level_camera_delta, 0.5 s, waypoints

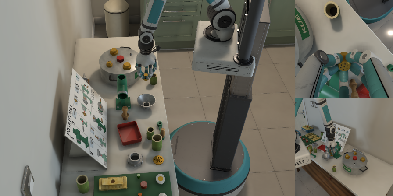R -2 1233 1406, 0 100 -1, -10 -1 -99, 21, tips 0 -17 147, 18 -5 147, 11 16 147, -11 16 147, -18 -5 147. Base. Camera 1380, 0 71 71, 100 -1 0

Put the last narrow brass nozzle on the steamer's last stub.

R464464638501430500485t500509496i487505493m491489493r508489493l513504493 B500501500
